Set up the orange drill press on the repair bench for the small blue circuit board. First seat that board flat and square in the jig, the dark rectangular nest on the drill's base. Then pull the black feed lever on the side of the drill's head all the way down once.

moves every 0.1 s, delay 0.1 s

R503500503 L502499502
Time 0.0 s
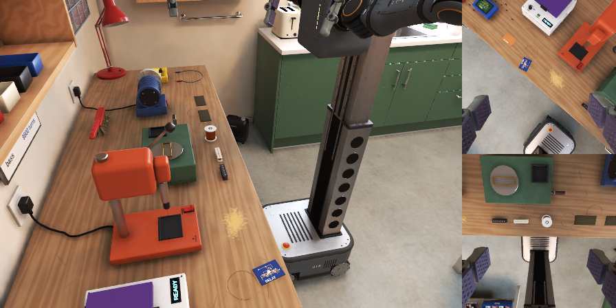C536 R455553511500600500479500598106e518524556 L531540407473590466419499559106e618528423

L499508498499498500500
L494521492497494499500
L488537486496490498500
L484549480494486497500e472540486
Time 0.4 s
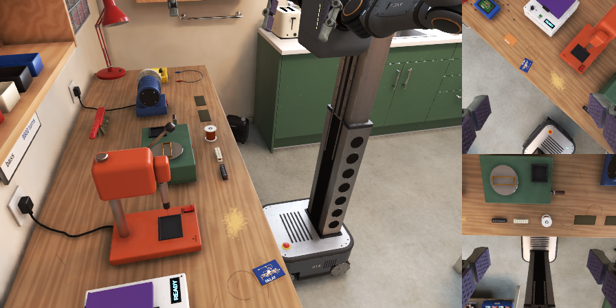C536 R455553511500600500479500598106e517524556 L530544406475590463417500556106e616531422

L482556479493484497500e472545487
R502500503 L483560479492483498500e479536492
L487561479491484499500e484528496
L491561479491484500500e486539498
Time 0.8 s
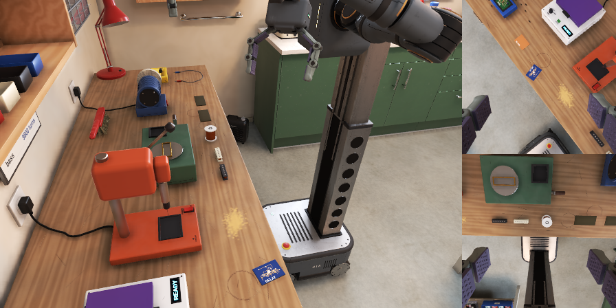C536 R455554511500600500479500598106e517524556 L523564398486587453408506540106e607545417

L494561479491485501500e483554500
L496562480491485502500e481568505
L497564480491485501500e482572510
L499565480491484502500e483572517
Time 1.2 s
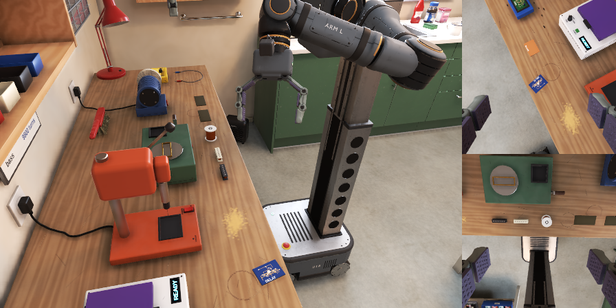C536 R455553511500600500479500598106e517524556 L520585390494582443403508522106e601560417

L501565482491484502500
L503565483490484502500
L504565485490484501500
L504565485489484501500
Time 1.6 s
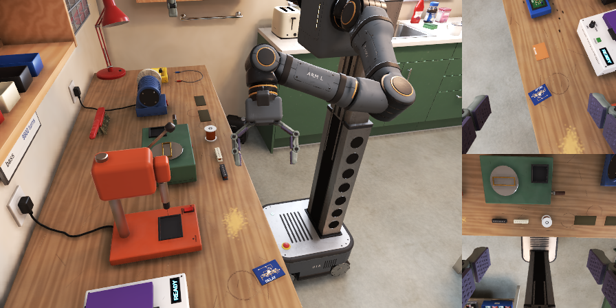C536 R455553511500600500479500598106e517525556 L519607383504576435400508502106e596583423

L504565486489484501500
L504565487489484501500
L504566489488484500500
L505566490488484500500
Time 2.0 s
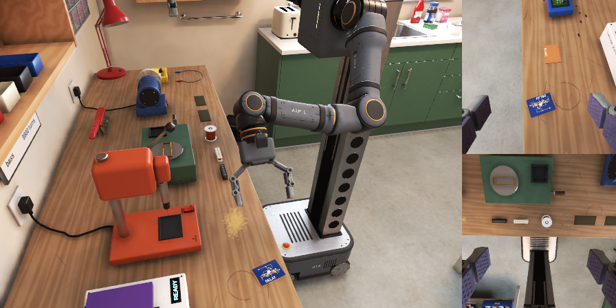C536 R455553511500600500479500598106e517525556 L520630378517569429402506482106e590602436

L505565492488484500500
L505562493488485500500
L504555496489488500500
L504545499491491500500
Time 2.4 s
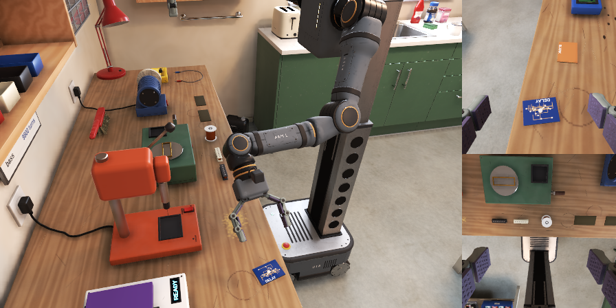C536 R455553511500600500479500598106e517525556 L522652374532559426408503462106e579610449

L503530501494495501500
L502515502497497501500
hold
hold
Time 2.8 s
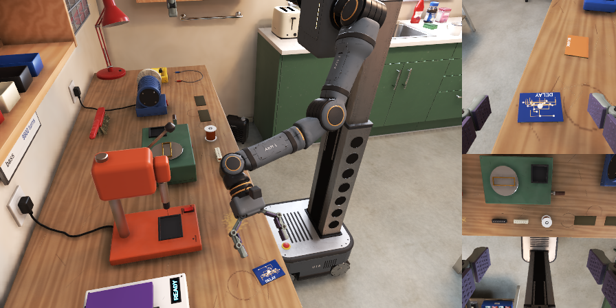C536 R455553511500600500479500598106e517525556 L522663374538554425410500455106e571611454

hold
hold
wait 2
L503497502
hold
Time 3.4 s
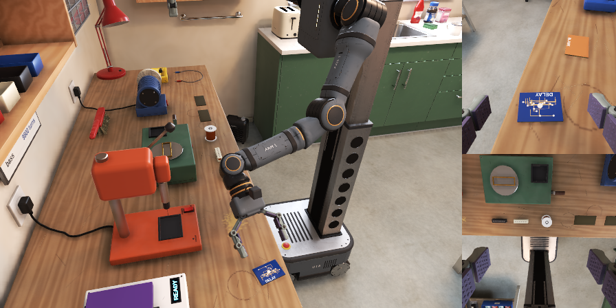C536 R455553511500600500479500598106e517525556 L522663374537554425410500455106e571611454

hold
hold
hold
L502507498500500500476
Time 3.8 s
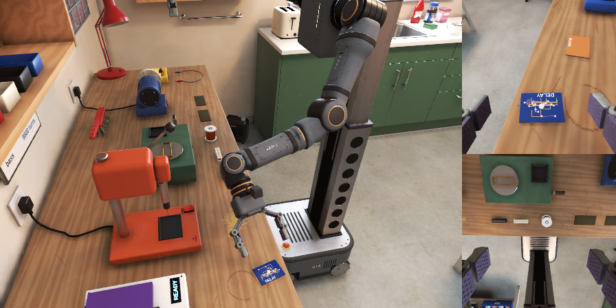C536 R455553511500600500479500598106e517525556 L523663374537554425410500456106e572611454

L503517494
L504525491
L503526490
L503522493
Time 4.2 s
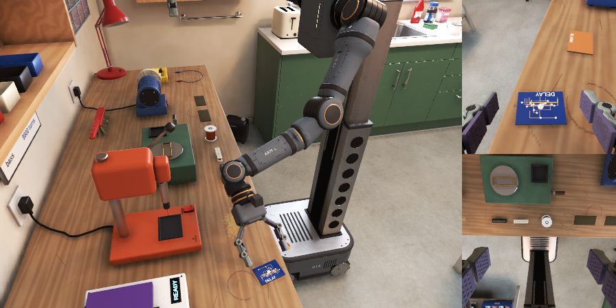C536 R455553511500600500479500598106e517525556 L524669371538554425411500455086e569610454

L503517496
L503511500
L502506501
L501502502
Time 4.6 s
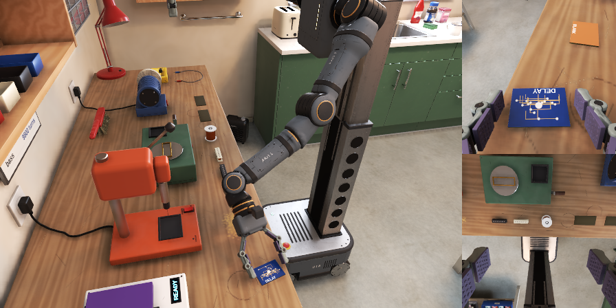C536 R455553511500600500479500598106e517525556 L524675369538554425411500455082e563607454

L501500501
hold
hold
hold
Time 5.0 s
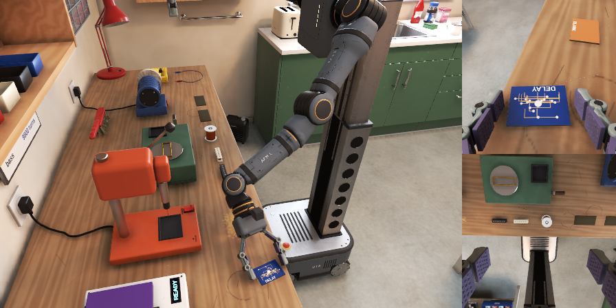C536 R455553511500600500479500598106e517525556 L524676369537554425410500456082e561606454

L502497502500500500476
hold
hold
hold
hold
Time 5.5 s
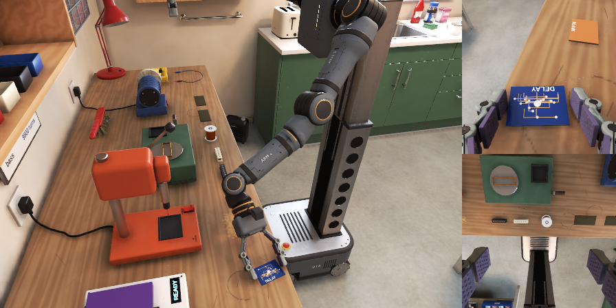C536 R455553511500600500479500598106e517525556 L524676369537554424410500456070e561606454

hold
hold
hold
hold
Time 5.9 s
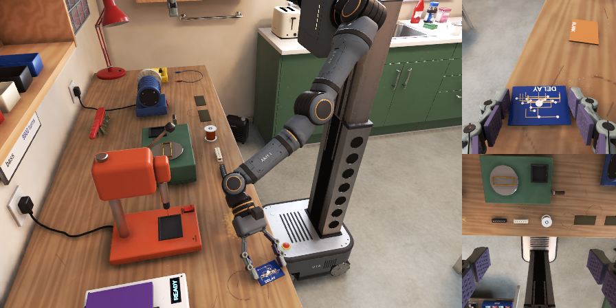C536 R455553511500600500479500598106e517525556 L524676369537554425410500456069e561606454

hold
L502491501500501500500
L500483500499502500500
L497477501498507501500
L493476503496512502500
L491480506495517502500
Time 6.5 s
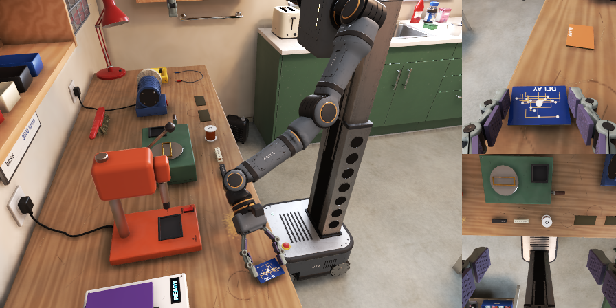C536 R455553511500600500479500598106e517525556 L523672369535554423409499458069e567609454

L488482506494520502500
L487486507495521502500
L486487507495521503500
L486488507495521503500
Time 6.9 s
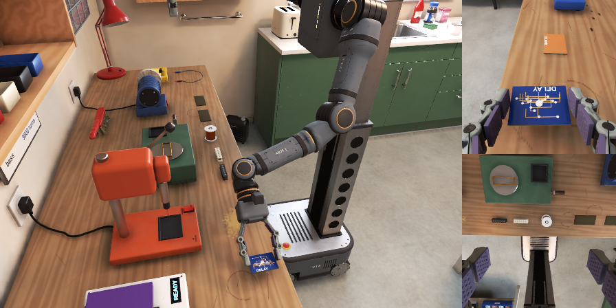C536 R455553511500600500479500598106e517525556 L519666371516550415402495479069e580614454

L487488507495521504500
L487489508495522504500
L487489508495522504500
L487490508496522504500
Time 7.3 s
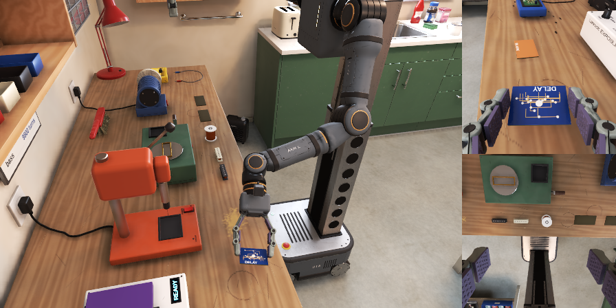C536 R455553511500600500479500598106e517525556 L514663373492545411400491504069e592616454

L486491508496521504500
L487492509496521504500
L487493509497522504500
L487494510497522504500
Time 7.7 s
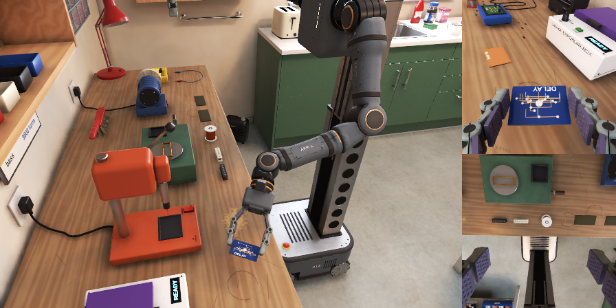C536 R455553511500600500479500598106e517525556 L509660375468540414405487529069e601614451

L486495510498522504500
L486496511498522504500
L486496511498522503500
L486497512498522503500
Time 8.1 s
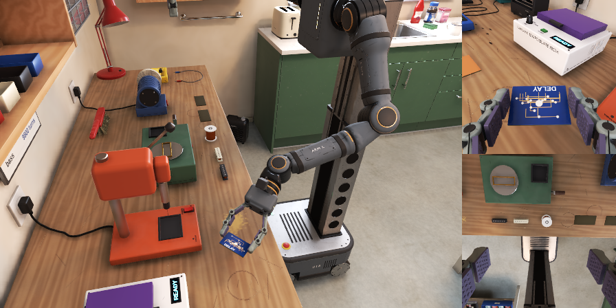C536 R455553511500600500479500598106e517525556 L504658379443535426418484555069e609610447

L486497512499522502500
L486498513499522502500
L486498513500522501500
L486499514501522499500
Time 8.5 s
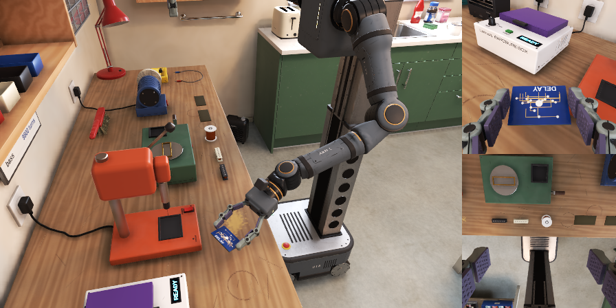C536 R455553511500600500479500598106e517525556 L499658382427532440433484573069e611608445

L485499515501522498500
L484498517501522498500
L483498519500522497500
L481499522500522495500
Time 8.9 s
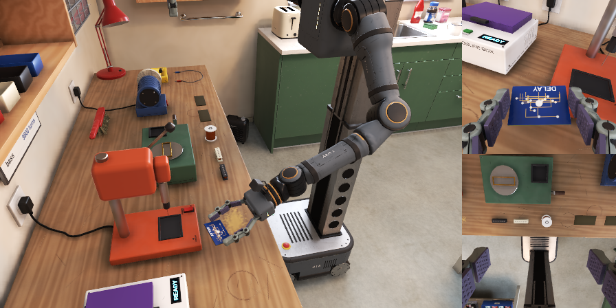C536 R455553511500600500479500598106e517525556 L493658387414534461454484587069e610606442

L480501526499520493500
L480504527497516490500
L481506527496511488500
L482506524495507488500
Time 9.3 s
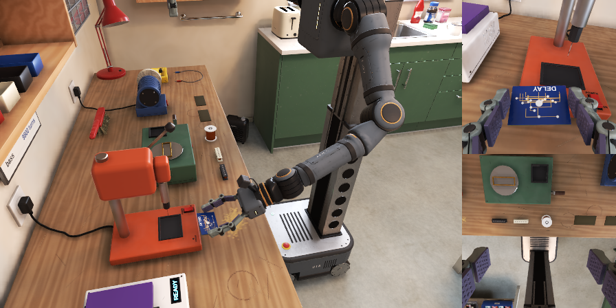C536 R455553511500600500479500598106e517525556 L486659395410540482475487596069e605606441

L485506521494503488500
L488505517494501490500
L491503512495499492500
hold
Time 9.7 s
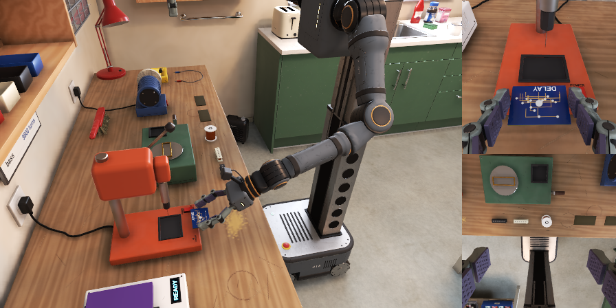C536 R455553511500600500479500598106e517525556 L480661402415551485480496598069e600609444

hold
L501498502499500500500
hold
hold
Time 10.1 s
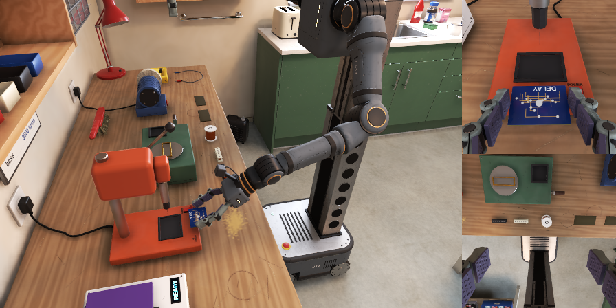C536 R455553511500600500479500598106e517525556 L478662404418554482479499598069e598610445

L491500499
L480501497
L466503495
L460506494
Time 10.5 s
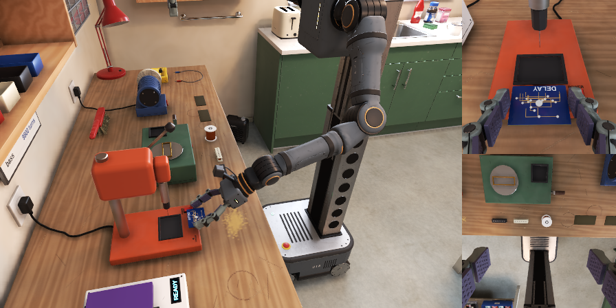C536 R455553511500600500479500598106e517525556 L476662403417553483479500598069e595611446

L459507494
L465508496
L476506498
L486505499
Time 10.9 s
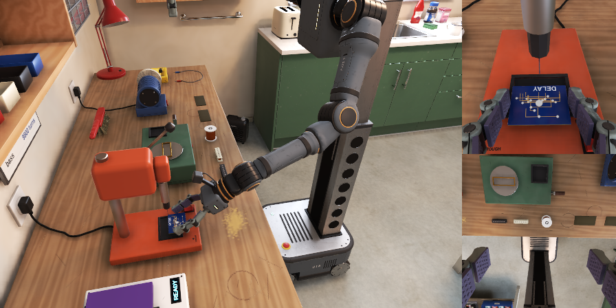C536 R454554511500600500479500598106e517525556 L462665400417553483479500598069e577611450

L495504500
L499503501
hold
L502501502500500499500
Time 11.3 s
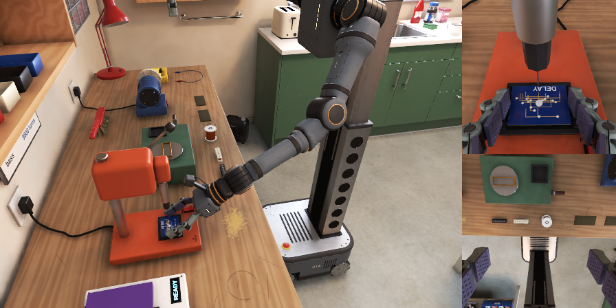C536 R455553511500600500479500598106e517525556 L458668400417553482479500598069e570609451

hold
hold
hold
L502500502500500500512
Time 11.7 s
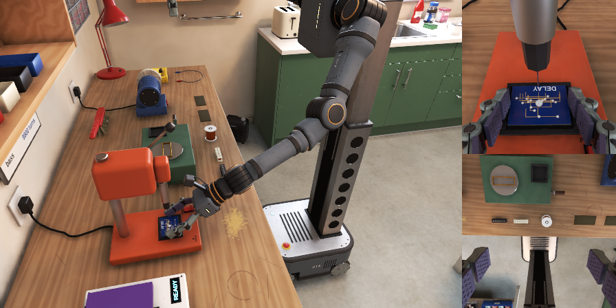C536 R455553511500600500479500598106e517525556 L458668400417554482479500598069e570609452

hold
hold
L502501502500500499500
hold
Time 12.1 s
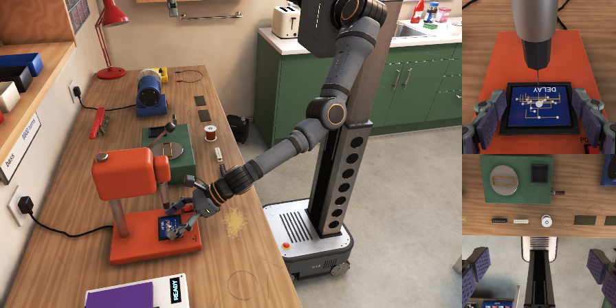C536 R455553511500600500479500598106e517525556 L458668400417553482479500598081e570609452

hold
hold
L501499501
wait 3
L510493501
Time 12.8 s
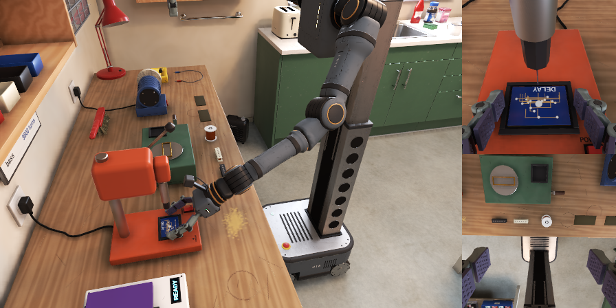C536 R455553511500600500479500598106e517525556 L458668400418554482479500598081e570609452

L520486502500500501500
L532478505500501504500
L538473511501504508496
L535472513501506512500
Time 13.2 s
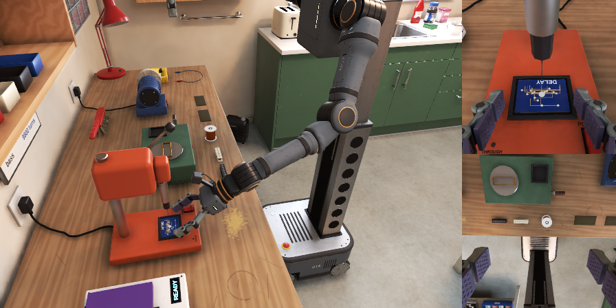C536 R454554511500600500479500598106e517525556 L465664400417552482479500598081e578611450

L528472511502507515490
L520473508501506516500
L516473506501504517495
L514471506500503516500
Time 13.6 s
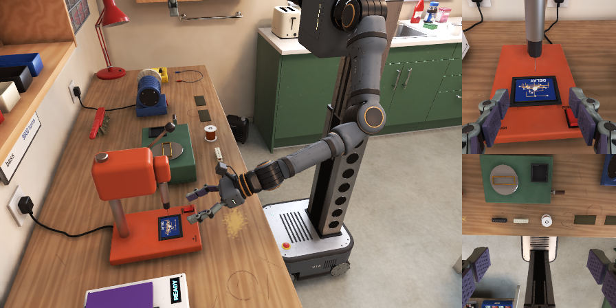C536 R455553511500600500479500598106e517525556 L474655404408539490487495599069e595610445

L514468507500501516493
L512463508498498513500
L510460511497495511500
L507456514497492507494
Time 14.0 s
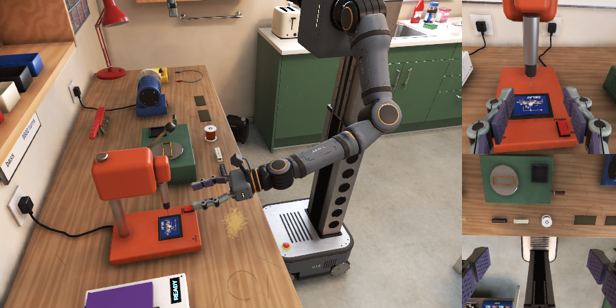C536 R455553511500600500479500598106e517525556 L479645406403523489488494599059e605607442

L503450519497489501500
L499445522498486496500
L496445524499486489500
L494449524502489484500
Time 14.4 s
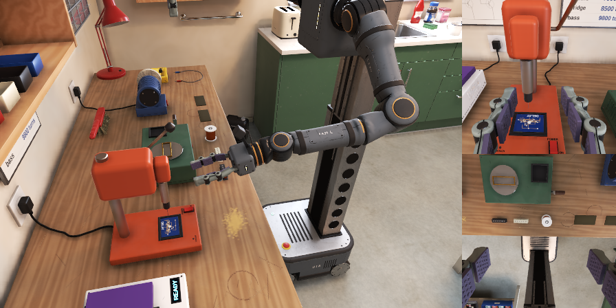C536 R455553511500600500479500598106e517525556 L479628411405521476474497597053e612601438

L492455523504493480500
L490458520505497479500
L489460517506499478500
L484462512506501481500
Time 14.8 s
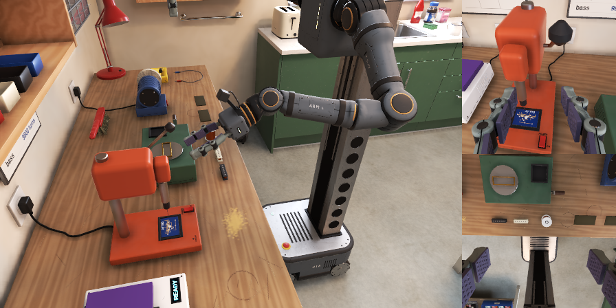C536 R455553511500600500479500598106e517525556 L476613418415543469465500594053e607597433

L476467505505501486500
L470475499503502492500
L470483498501502496500
L477489499500501498500
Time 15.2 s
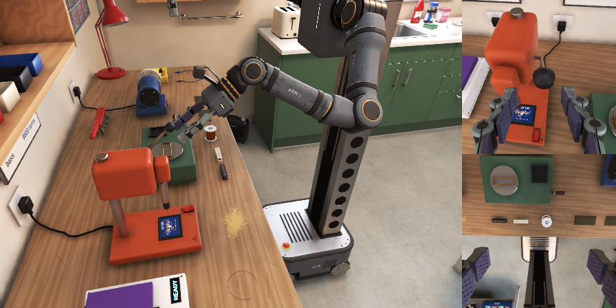C536 R455553511500600500479500598106e517525556 L467603419423558473467500594053e588602437

L488494501
hold
hold
hold
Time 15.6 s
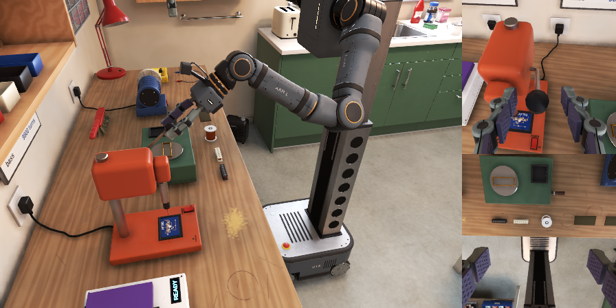C536 R455553511500600500479500598106e517525556 L462601419424559474468500595053e578604442

hold
L501499501500500500462
hold
hold
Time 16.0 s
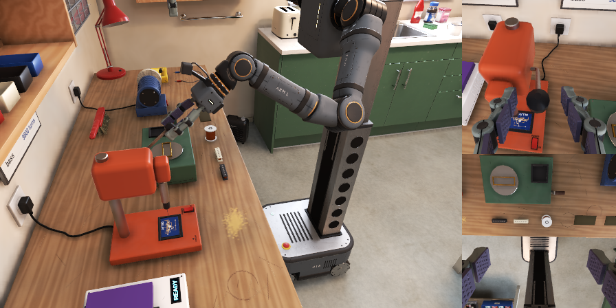C536 R455553511500600500479500598106e517525556 L463601419424559474468500595053e578605442

L501498501
hold
hold
hold
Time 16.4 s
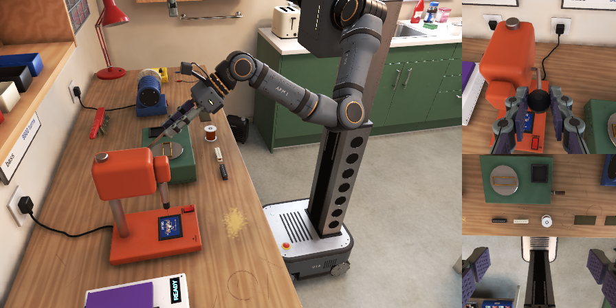C536 R455553511500600500479500598106e517525556 L463601419424559473467500595025e578604442

hold
L503501502500500501500
L506505502500500502500
L511513502500500503500
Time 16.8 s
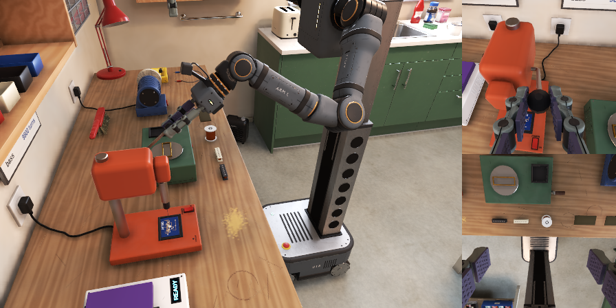C536 R455553511500600500479500598106e517525556 L463601419423559473467500595024e578604442

L515522503499500503500
L516530503499501503500
L515537503498501504500
L511540503498501504500
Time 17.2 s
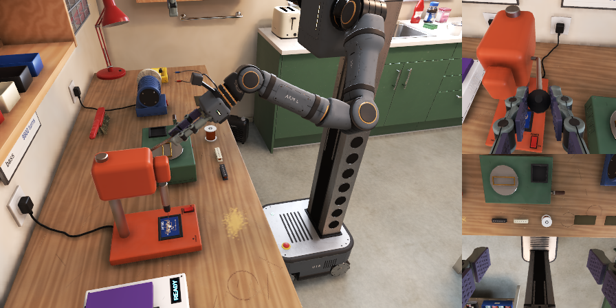C536 R455553511500600500479500598106e517525556 L467609419420554473468499595024e587605440

L507541502498500503500
L503537501497500502500
L500533500497500502500
L498527500
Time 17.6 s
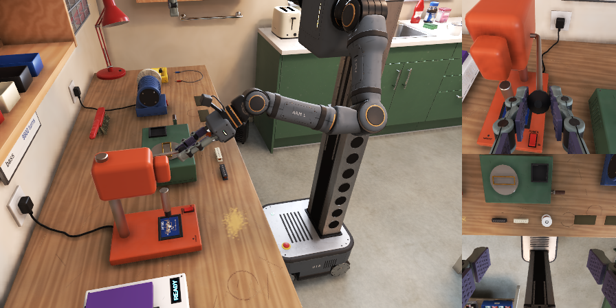C536 R455553511500600500479500598106e517525556 L469623420417549473468498595024e595610445

L498520500498500501500
L498514500
L499510500
L499507500
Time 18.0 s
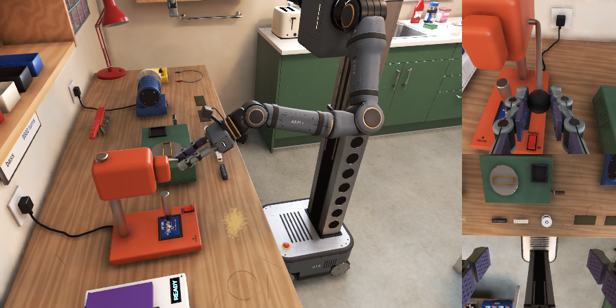C536 R455553511500600500479500598106e517525556 L468628420416546472468498595024e596612447

hold
hold
hold
hold
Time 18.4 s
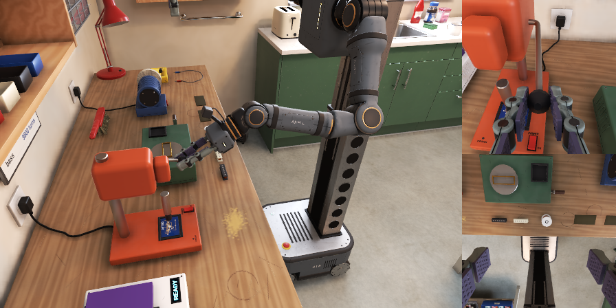C536 R456553511500600500479500598106e517525556 L468628420416546472468499595024e595612448

hold
L501500501
R500500501 L503492501500500497500
L505480501500500495500
L506467502500500495500
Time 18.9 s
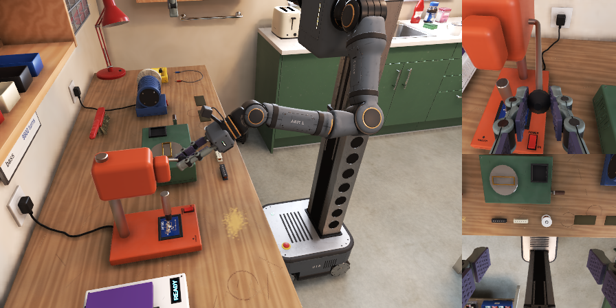C536 R455554511500600500479500598106e517525556 L468627420417548472468499595024e595612447

R505498503 L503456501501500496500
L498453500502499496500
L493454499502498496500
L489458498501498496500
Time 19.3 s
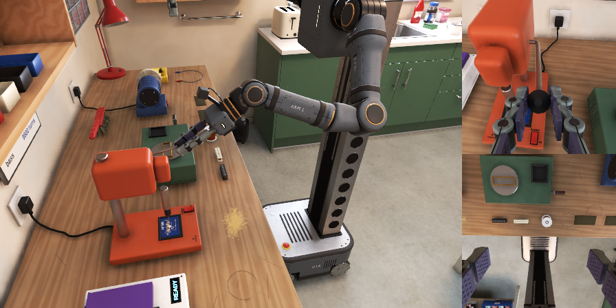C536 R455553511500600500479500598106e517525556 L468614420420554474469499595024e593606440

L487465498501499497500
L488473498500500497500
L492483499
L497491500500500500500
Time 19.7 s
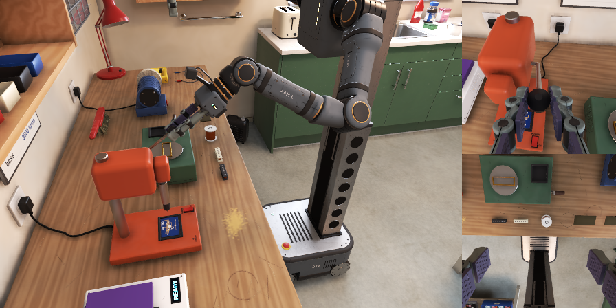C536 R455553511500600500479500598106e517525556 L464603419423559474468500595024e581604441

hold
hold
hold
L502498501500500501524
hold
